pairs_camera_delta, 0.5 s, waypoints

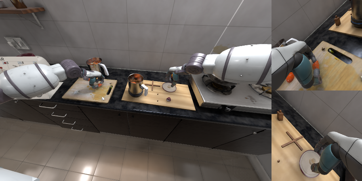R 273 -65 709, 0 69 73, -18 -72 68, 46, tips 21 25 153, 34 91 154, 9 91 155. L -300 -42 747, 0 68 73, -46 65 -60, 13, tips 24 -34 133, 26 -80 135, 9 -54 84. Base. Head 10 47. Camera 547, 0 -68 -73

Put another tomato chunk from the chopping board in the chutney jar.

R: position x=+0 y=+0 z=+0 grip=+1 thumb thumb_x=+0 thumb_y=+0 thumb_z=+0 index index_x=+0 index_y=+0 index_z=+0 | L: position x=+82 y=-48 z=-77 grip=-3 thumb thumb_x=+0 thumb_y=-1 thumb_z=-1 index index_x=+0 index_y=+2 index_z=-1 middle middle_x=+0 middle_y=+0 middle_z=+0 | base forward=+0 left=+0 turn_left=+0.0
